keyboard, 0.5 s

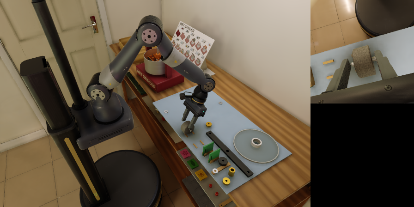R 105 762 736, -37 91 -20, -47 0 88, 48. Base. Camera 841, -5 65 76, 100 7 0

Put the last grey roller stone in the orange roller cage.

> a1 s1 x41
